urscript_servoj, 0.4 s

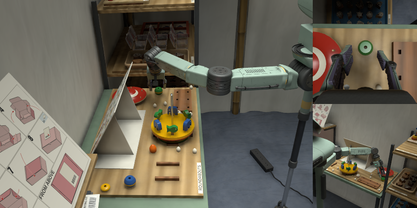R joints -8 93 90 65 68 71 -134, 792 -380 77, -8 -46 -89, -98 18 -1, 58. Torso joints 608. Base. Camera 935 1151 916, -7 -85 -53, -99 12 -6
servoj([-0.1389, 1.6253, 1.5749, 1.1386, 1.1844, 1.2412, -2.3369])
rq_move(133)
set_torso([0.608])
set_base([0.000, 0.000, 0.0000])

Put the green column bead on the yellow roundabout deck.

servoj([-0.1022, 1.5833, 1.6009, 1.1172, 1.2041, 1.1982, -2.3378])
set_base([0.000, 0.000, 0.0001])
